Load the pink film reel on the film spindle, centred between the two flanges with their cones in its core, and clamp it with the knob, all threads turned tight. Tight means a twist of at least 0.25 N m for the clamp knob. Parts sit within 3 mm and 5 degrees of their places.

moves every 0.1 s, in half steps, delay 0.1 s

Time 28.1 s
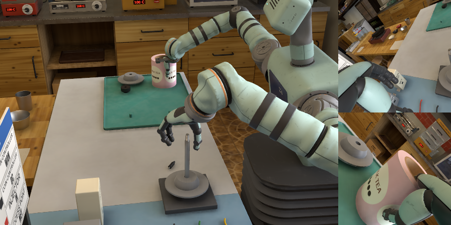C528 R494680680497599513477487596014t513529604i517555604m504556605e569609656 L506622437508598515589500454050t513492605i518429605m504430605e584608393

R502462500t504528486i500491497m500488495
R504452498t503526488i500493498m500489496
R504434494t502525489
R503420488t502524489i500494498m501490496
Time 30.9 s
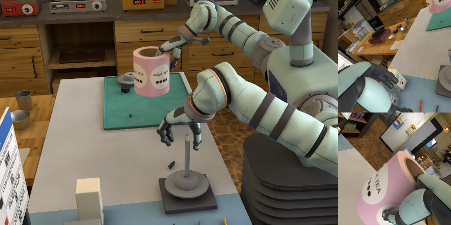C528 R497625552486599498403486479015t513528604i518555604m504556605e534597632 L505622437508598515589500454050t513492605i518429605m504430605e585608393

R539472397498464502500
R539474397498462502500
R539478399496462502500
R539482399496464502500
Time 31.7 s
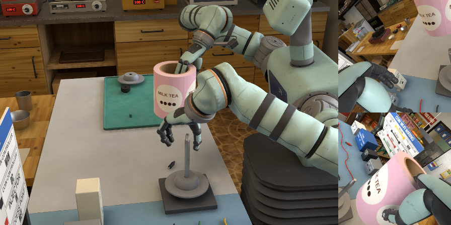C528 R513619506490599491429487431015t513528604i518555604m504556605e516596597 L505622437508598515589500454050t513492605i518429605m504430605e585608393

R531498426496472502500
R523498450496480502500
R512496477
hold
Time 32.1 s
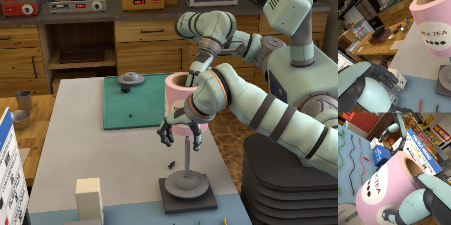C528 R517620494492599490440487421015t512528604i518555604m504556605e514598587 L506623437508598516589500454050t513492605i518429605m504430605e585607393

Rt503523490i500496499m500489495
R502494502494500502500
hold
R504492502
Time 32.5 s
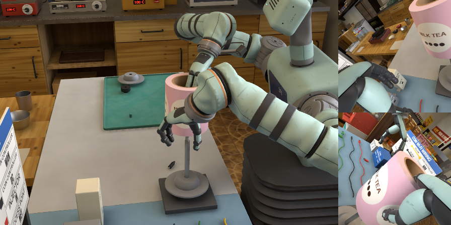C528 R517621494492599488440486421015t513528604i518556604m504556605e514599587 L505622437508598516589500454050t513492605i518429605m504430605e585608393

hold
hold
R504492504
hold
hold
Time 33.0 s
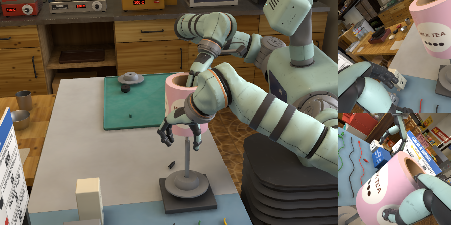C528 R517620494492599488440486421015t513528604i518556604m504556605e514598587 L505622437508598516589500454050t513492605i518429605m504430605e585608393

R504508504
R504528504498500500500
R504548504498498498500e486550503
R504566504
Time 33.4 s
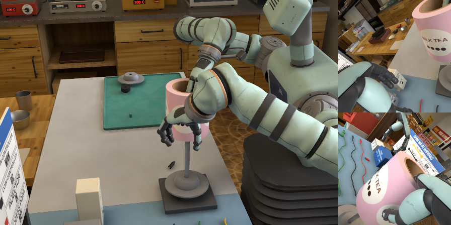C528 R518628494493599488440486421015t513528604i518556604m504556605e512604587 L506622437508598516589500454050t513492605i518429605m504430605e585608393

R502578502
R502582502
R504582504
R504580504
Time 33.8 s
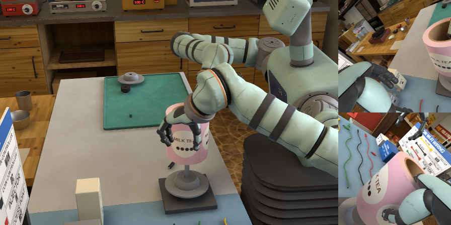C528 R517648494493599488441487421015t513528604i518556604m504556605e510618588 L505622437508598516589500454050t513492605i518429605m504430605e585608393

R504570504
R504554502
R504534502
R504522504
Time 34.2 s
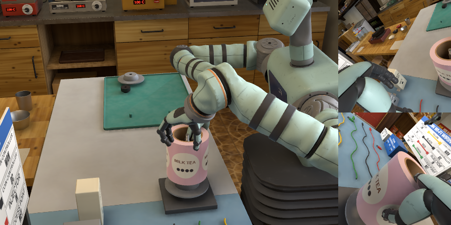C528 R518661494493599488441487421015t513528604i518556604m504556605e510627588 L505622437508598516589500454050t513492605i518429605m504430605e585608393

R502516504
R502514502
R504514502
R502516502500500500500t501517493i500497499m500492496
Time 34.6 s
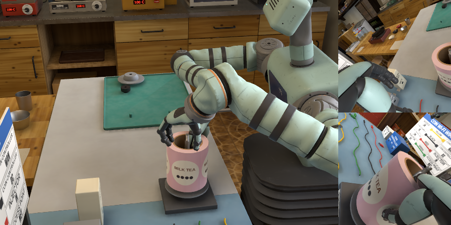C528 R518666494493599488441487421015t513528604i518556604m504556605e510632588 L505622437508598516589500454050t513492605i518429605m504430605e585607393

R502508504t500506498i500499500m500497499
Rt500499500i500501500m500501500
Ri500501500m500501500
R502496502t500498500i500502500m500502500
Rt500498500i500503500m500502500
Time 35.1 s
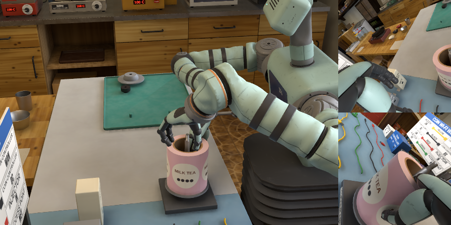C528 R518668494494599489441487421019t513526604i518557604m504558605e511634589 L506622437508598516589500454050t513492605i518429605m504430605e585608393

Rt500497500i500504500m500503500
Ri500504500m500502500
Rm500500499
Ri500502500m500499500
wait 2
R502478502i500499500
R502458502
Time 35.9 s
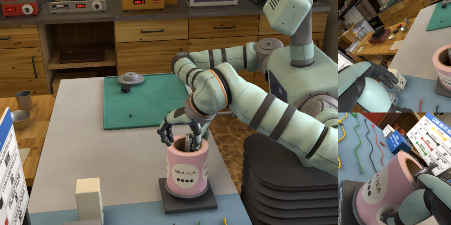C528 R518668494494599488441487421025t513523604i518563604m504559605e511634588 L506622437508598516589500454050t513492605i518429605m504430605e584608393

R502440502t500498500
R504424504t500496500
R509418509i500499501e500444502
R508422524500502502500t500502500m500497500e503448514
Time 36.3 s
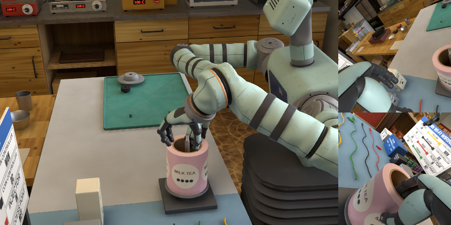C528 R518654494493599488441487421027t513521604i518562604m504559605e510621588 L506622437508598516589500454050t513492605i518429605m504430605e584608393

R494444553498510504500i500497501m500499500
R475470578498518506500i500495500
R464490591501522510500i500495500m500502500
R457502595501526510500t500503499i500498499m500498499
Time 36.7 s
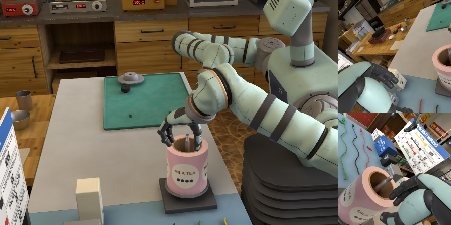C528 R515644507488599488434483427022t513523604i518558605m504558605e513614602 L506622437508598516589500454050t513492605i518429605m504430605e584608393

R455506595501526510500t500510497i500494498m500495498
R455506593501524512500t499500500i500499500m500499500
R455506593501526512500t500507498i500494499m500499500
R455506595501526510500t501513495i500490497m500497499
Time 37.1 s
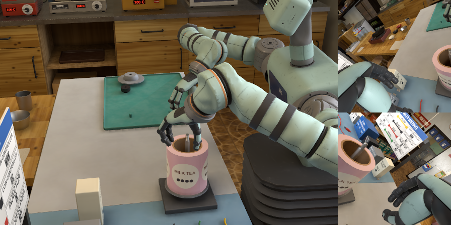C528 R504645528478597491423477441015t513528603i518554605m504556604e521616621 L506622437508598516589500454050t513492605i518429605m504430605e584608393

R455504595501526510500t500498500i500501500m500500501
R455506593501526510500t500492503i500505502m500500501
R457506593501526512500t499488504
R459506593501526512500i500503501
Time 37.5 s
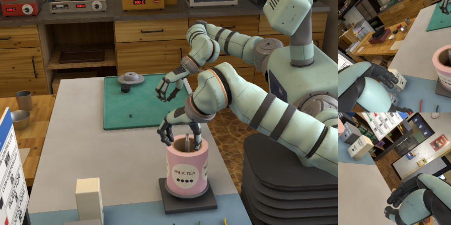C528 R494647546470595495416472455011t513530602i518552604m504555605e529617634 L506622437508598516589500454050t513492605i518429605m504430605e584608393

R461508595501526512500
R461510595501526512500
R465512595501526510500
R467514597501526510500
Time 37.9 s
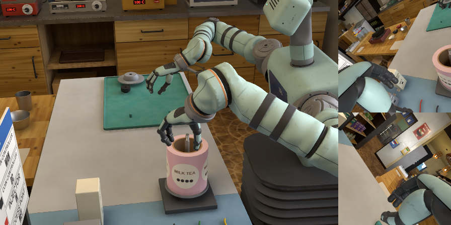C528 R483649570461592503411463474019t513524605i518555605m504556605e546617647 L506622437508598516589500454050t513492605i518429605m504430605e584608393

R469514596501526512500
R471516596501526512500
R473518596501526512500
R475518598501526512500
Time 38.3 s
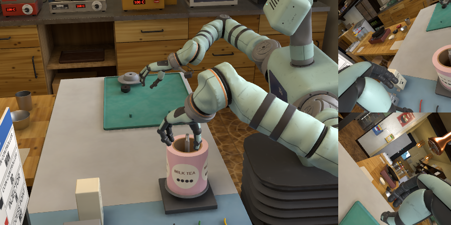C528 R476653592455589511411456492019t513524605i518555605m504556605e557616653 L506622437508598516589500454050t513492605i518429605m504430605e584608393

R479520598499526512500
R481522598499526512500
R483524597501526510500
R485526597501526510500
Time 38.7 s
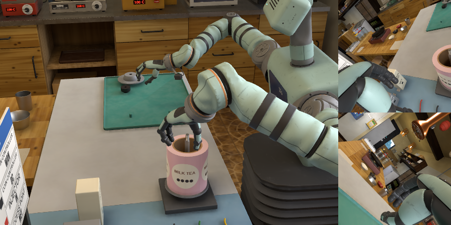C528 R471659614451585520415448509019t513524605i518555605m504556605e564615655 L506622437508598516589500454050t513492605i518429605m504430605e584608393

R487528597501526512500
R491528595501524512500
R493530595501524510500
R493532597501526510500
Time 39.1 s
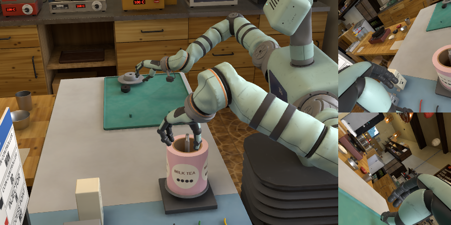C528 R468665636449580530423442525019t513524605i518555605m504556605e566616657 L506622437508598516589500454050t513492605i518429605m504430605e584608393

R493530597499526512500e490518499
R493530597499526512500
R493530595501526512500
R493532595501526512500
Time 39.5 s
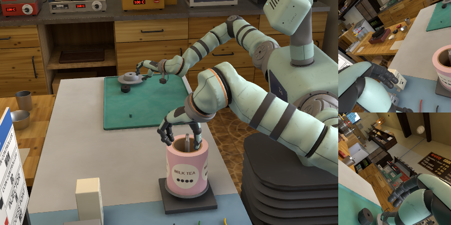C528 R465673658449576539434436539019t513524605i518555605m504556605e565621657 L506622437508598515589500454050t513492605i518429605m504430605e584608393

R493530595501526510500
R492528591501524510500
R493522573501520510500
R498516550500516506500
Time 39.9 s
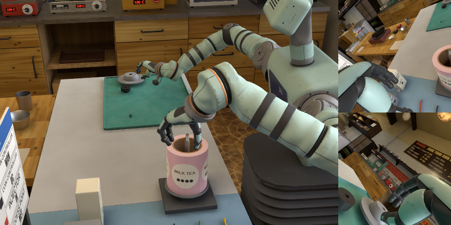C528 R464680679451572549447431549019t513524605i518555605m504556605e562629656 L506622437508598515589500454050t513492605i518429605m504430605e584608393

R500506524
R500498506500502502500
hold
hold
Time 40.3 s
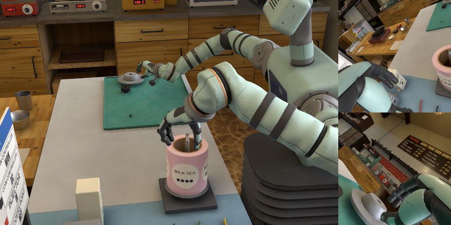C528 R463682684452571551451430552019t513524605i518555605m504556605e561631656 L506622437508598515589500454050t513492605i518429605m504430605e584608393

hold
hold
R500498496
hold
R500496498
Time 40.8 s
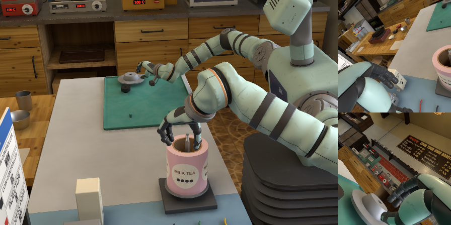C528 R463682684452571551451430552019t513524605i518555605m504556605e561631655 L506622437508598515589500454050t513492605i518429605m504430605e584608393

hold
hold
R500510502
R498522504
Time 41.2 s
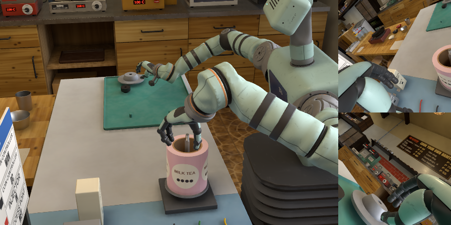C528 R463682684452571551451430552019t513524605i518555605m504556605e561632655 L506622437508598515589500454050t513492605i518429605m504430605e584608393

R496532506e485520491
R496538506498500498500
R495530508
R493518511
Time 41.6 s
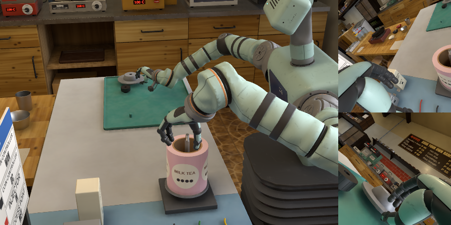C528 R461690686453572551451431553019t513524605i518555605m504556605e558636654 L506622437508598515589500454050t513492605i518429605m504430605e584608393

R491508511
R493502509
R496498504
R500498502
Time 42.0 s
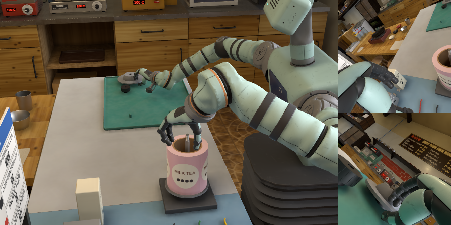C528 R459692688453572551451431553018t513525604i518555605m504556605e556639652 L506622437508598515589500454050t513492605i518429605m504430605e584608393

hold
Rt500503500i500498500m500497500
R502498502t500505500i500496500m500495500
Ri500495500m500495500
Rt500505500i500495500m500495500
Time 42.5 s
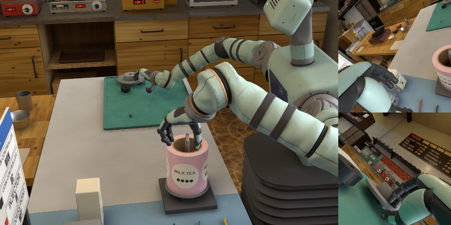C528 R459693688453572551451431553013t513527605i518552605m504553606e556639652 L506622437508598515589500454050t513492605i518429605m504430605e584608393

Rt500499500i500495500m500500499
Rt501507498i500496499m500497499
Rt502523490i499487494m500492496
Rt505536481i499479489m500488495
Rt506538477i499476487m501486493
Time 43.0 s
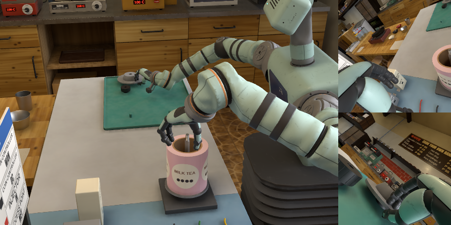C528 R459692688453572551451431553009t513529604i517549605m503551605e556639652 L506622437508598515589500454050t513492605i518429605m504430605e584608393

Rt506536478m501485493
Rt506534479i500476487
R500506500t505534479
hold
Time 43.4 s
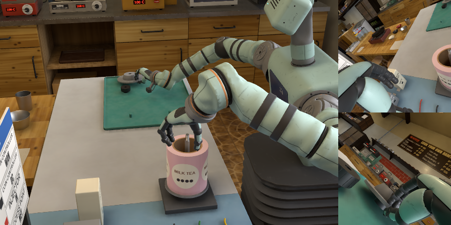C528 R459691688452571552452429552006t513531604i517549605m505551605e556640652 L506622437508598516589500454050t513492605i518429605m504430605e584608393

R500506502
hold
R500508502
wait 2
R500494502
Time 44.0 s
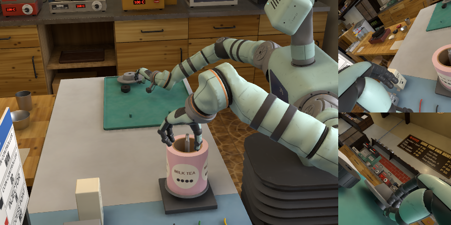C528 R459691688452571552452429552006t513531604i517549605m505551605e556640652 L506622437508598516589500454050t513492605i518429605m504430605e584608393

R500482502
R498470504
R496458506
R493446511t505531481i499479488m500485492
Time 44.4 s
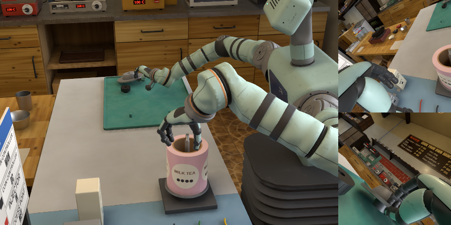C528 R458687689452571551451430552003t512534603i517547604m505551605e557636653 L506622437508598515589500454050t513492605i518429605m504430605e584608393

R489434515
R489420517
R491408511t505527484i498478488e504454504
R500404494496500498500m496485492e510448505
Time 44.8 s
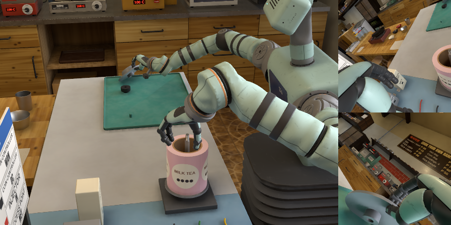C528 R456674692453572551451431553000t512537601i518547604m508549604e557630654 L505622438508598515589500454050t513492605i518429605m504430605e584608393

R510408471492500497500t506523487i498478487m496483490e516444505
R520434442481502491500
R526460418473504486500t507522488m496481489
R525476406469504482500
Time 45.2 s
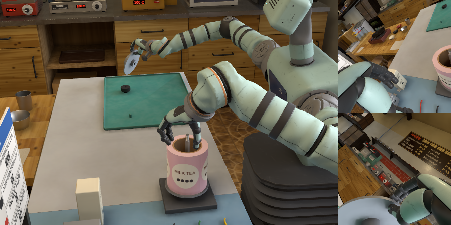C528 R458656683457579543448439560000t510539600i518547605m504551606e562616655 L506622438508598515589500454050t513492605i518429605m504430605e585607393

R523478404467502482500t508522487i498477486m501483489
R525480402467502482500m502485491
R525478404469504482500
R525476404467504480500i498476486m503488493
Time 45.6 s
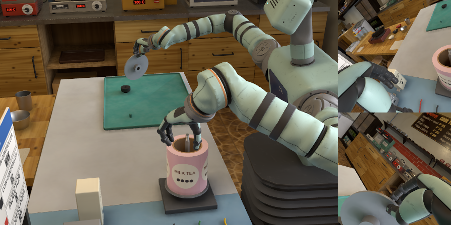C528 R463653664467591526444459572000t513538601i518548605m501548604e563612655 L505622437508598515589499454050t513492605i518429605m504430605e584607393

R527478404467502480500
R527478404467504482500
R525480404467504482500t501524487i498475485m500489493
R523480404467504482500
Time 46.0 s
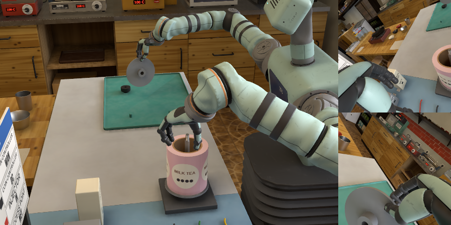C528 R470648639482598500442489581000t517537601i518548605m506546603e559610653 L506622437508598515589500454050t513492605i518429605m504430605e585607393

R523480406467504480500
R525480406467502480500
R525480404467502482500
R525480404467504482500
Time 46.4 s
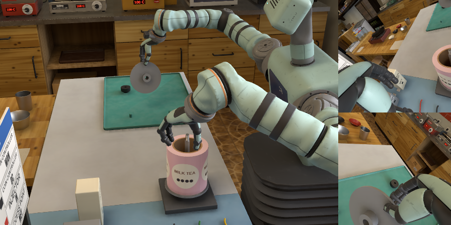C528 R475644617495597476444517581000t517536602i518548605m507546603e552610650 L506622437508598515589500454050t513492605i518429605m504430605e585607393

R525480406467504482500
R525480406467504482500
R525482404467504482500
R525484404467504480500
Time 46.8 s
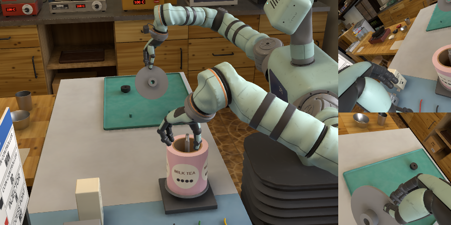C528 R480640598505589456449540576000t517536602i518548605m507546603e547608647 L506622437508598515589500454050t513492605i518429605m504430605e585607393

R525482406467504480500t499525486m497489493
R525482406467504482500
R525484404467504482500
R525484404467504482500
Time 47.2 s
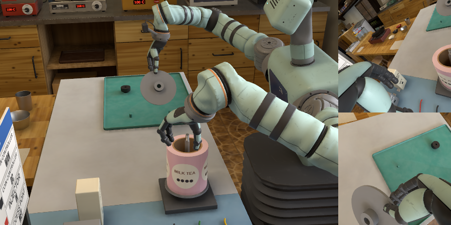C528 R486637576515575435458564565000t516536602i518548605m507546603e540607642 L506622437508598515589500454050t513492605i518429605m504430605e585607393

R525482404467504482500
R525484404465504482500
R527484404465504482500 L504498504500498502500t500499500
R527486404467504482500 L508496522i500501500m500501500
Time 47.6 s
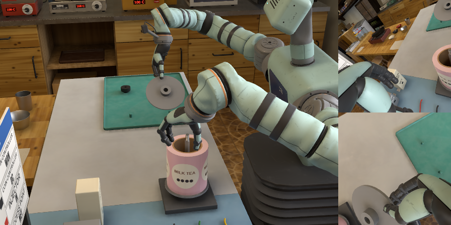C528 R492633554522554419470583547000t516536602i518547604m507546603e533609636 L506622437508598515589500454050t513492605i518429605m504430605e585607393

R527486404467504482500 L509492543498498502500
R525490404465504482500 L511488573496496504500
R525494404465504482500e463546461 L513486595496494506500
R527498404467506482500e463552457 L514486605498494506500
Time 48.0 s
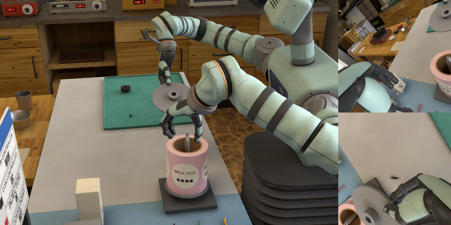C528 R499629529525526407484596523000t515535603i518547604m507546603e524616627 L507621449505599513590501457048t513491605i518430605m504430605e578608394

R527502404467506482500e467552454 L514486607498494506500
R527506404465504482500t500527485i498478487m497488493e473540454 L514484607497494508500
R528508408467504482500e477528456 L513484603497494508500
R523508428475504486500e481518463 L512488583498496506500
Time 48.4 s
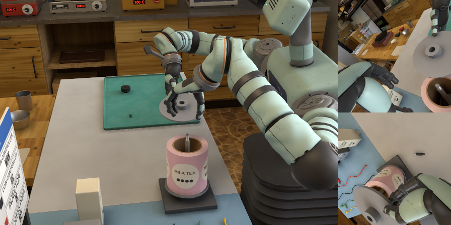C528 R504630507525500403497600499000t514535603i518546604m506546603e518624617 L509619472500599510592504462048t513491605i518430605m504430605e559608401

R517506451481504491500t501527484m499490494e488510475 L510490559500498504500
R508502475e495506486 L506494530
R503498492496502498500m501492496e498504494
L504498502
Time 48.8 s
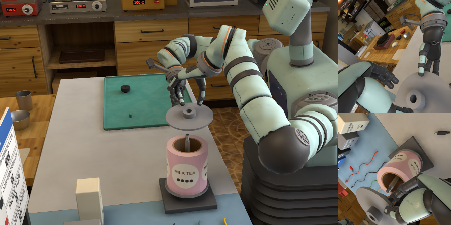C528 R507630498523488403503599488000t513534603i518546604m501545602e516624613 L510617483497599510593506463048t513491605i518430605m504430605e552606405

L502496502500500500500
R502498502 L502496502
Rm500490494 L502500502
L502508504498500496500
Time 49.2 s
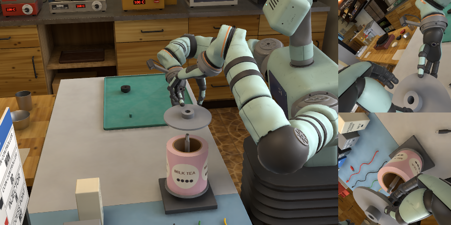C528 R507631498522488403503599488000t513535603i518546604m504547603e516624613 L510618483497599510593506463048t513491605i518430605m504430605e552606405

L502520506495500492500
L501526508495500492500
L501526508495500492500
L502522506
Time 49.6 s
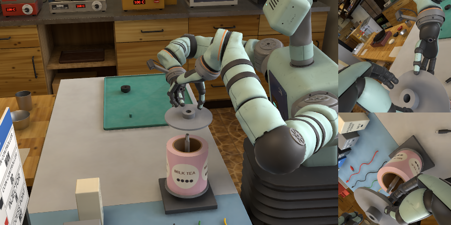C528 R507631498522488403503599488000t513535603i518546604m504547603e516624613 L510622484502600507593501463048t513491605i518430605m504430605e550607406

L504518504
L504516502
L504514502
hold
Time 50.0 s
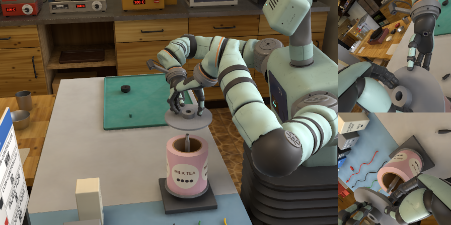C528 R507631498522488403503599488000t513535603i518546604m504547603e516624613 L510627484504600506593499463048t513491605i518430605m504430605e550609405

L502500502
Lt500497500i500503500m500503500
Lt500495500i500505500m500505500
Lm500505500
